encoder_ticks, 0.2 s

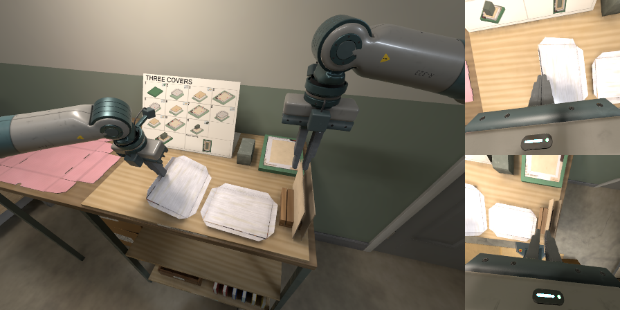R joints 104 36 -81 119 -72 100 -84, 486 -141 216, 0 -1 -100, -18 -98 1, 13. L joints 90 59 -88 128 -104 82 -120, 553 269 86, 31 -6 -95, -18 -98 1, 0. Torso joints 662. Base. Camera 140 7 535, 75 5 -66, 6 -100 0
3235,2460,1124,3402,1232,3181,1087,13,3077,2714,1052,3506,866,2987,683,0,662,0,0,2048

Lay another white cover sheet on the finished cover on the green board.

3235,2460,1123,3403,1231,3181,1087,13,3155,2684,1083,3497,956,3047,696,0,662,0,0,2048
